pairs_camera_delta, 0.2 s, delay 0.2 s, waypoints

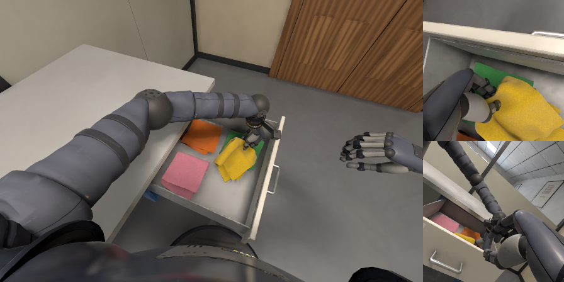R 354 51 436, -58 20 79, -69 -63 -35, 20, tips 15 29 125, 21 64 126, 4 64 125, -12 65 122, -28 67 109. L 139 27 702, -46 67 59, -76 5 -65, 1, tips 18 -45 122, 21 -61 125, 4 -60 125, -13 -55 122, -28 -57 109. Base. Head 8 56. Camera 1273, 0 -56 -83

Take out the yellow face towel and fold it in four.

R: position x=+0 y=+0 z=+0 grip=-1 thumb thumb_x=+0 thumb_y=+0 thumb_z=+0 index index_x=+0 index_y=-1 index_z=-1 middle middle_x=+0 middle_y=+0 middle_z=+0 ring ring_x=+0 ring_y=+1 ring_z=+0 little little_x=+0 little_y=+1 little_z=+0 | L: position x=+0 y=+0 z=+0 rotation rx=+0.1 ry=-0.4 rz=+0.1 grip=-1 thumb thumb_x=+2 thumb_y=-22 thumb_z=-12 index index_x=-1 index_y=+17 index_z=-7 middle middle_x=+0 middle_y=+7 middle_z=-3 ring ring_x=+0 ring_y=-1 ring_z=+0 little little_x=+0 little_y=-2 little_z=+0 | base forward=+0 left=+0 turn_left=-0.1
